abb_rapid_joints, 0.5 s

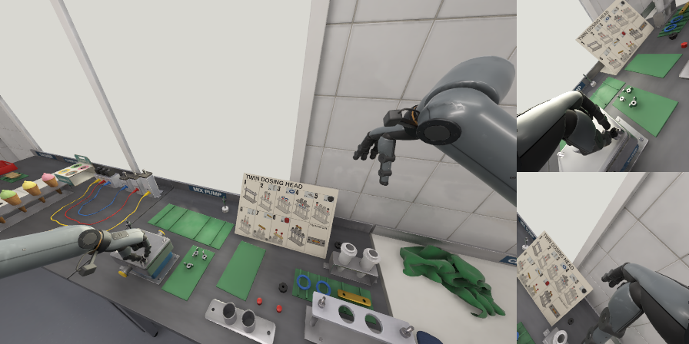R joints 43 76 -9 125 74 -97 48, 530 -276 482, 0 0 -100, 100 0 0, 96, tips 17 -13 122, 29 106 123, 6 107 125, -18 107 121. L joints 13 106 -43 115 115 -20 -34, 466 421 145, 3 1 -100, -82 57 -2, 0, tips 16 -36 123, 24 -57 125, 6 -45 64, -14 -43 56. Torso joints 761. Base. Camera 139 3 715, 83 3 -55, 4 -100 0
T_ROB_R: MoveAbsJ [42.8,76.2,-8.5,125.2,73.6,-96.7,47.8], vmax, fine, tool0;
T_ROB_R: g_MoveTo 96.0;
T_ROB_R: Set_thumb [16.8,-12.7,121.9];
T_ROB_R: Set_index [29.1,106.0,123.5];
T_ROB_R: Set_middle [5.6,107.0,124.6];
T_ROB_R: Set_ring [-18.0,106.8,121.1];
T_ROB_L: MoveAbsJ [12.7,105.7,-43.5,115.2,115.1,-19.9,-33.6], vmax, fine, tool0;
T_ROB_L: g_MoveTo 0.0;
T_ROB_L: Set_thumb [16.1,-35.6,123.5];
T_ROB_L: Set_index [24.4,-56.9,125.0];
T_ROB_L: Set_middle [5.6,-44.9,63.8];
T_ROB_L: Set_ring [-13.6,-42.9,56.1];
Set_torso [760.7];
Set_base [0.0,0.0,0.0];

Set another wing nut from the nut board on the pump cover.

T_ROB_L: g_MoveTo 6.8;
T_ROB_L: Set_thumb [17.1,-30.1,123.6];
T_ROB_L: Set_index [25.2,-62.2,125.1];
T_ROB_L: Set_middle [5.6,-43.8,73.7];
T_ROB_L: Set_ring [-13.2,-40.4,66.6];
Set_base [0.1,0.0,0.0];
